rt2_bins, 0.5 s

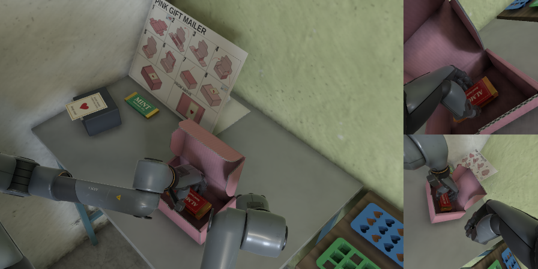R 524 -220 166, 4 4 -100, 69 72 6, 0, tips 15 42 123, 24 52 125, 6 54 124, -13 51 121. L 541 -16 35, 0 0 -100, -100 -7 0, 48, tips 17 -14 124, 26 -79 125, 6 -79 124, -15 -79 121. Base. Camera 137 -507 1024, 44 49 -75, 74 -68 0

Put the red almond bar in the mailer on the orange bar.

0 128 128 128 128 128 128 255 128 128 128 128 128 128 128 128 128 128 128 128 128 128 119 128 128 128 168 128 128 128 128 128 128 128 128 128 128 128 128 128 128 128
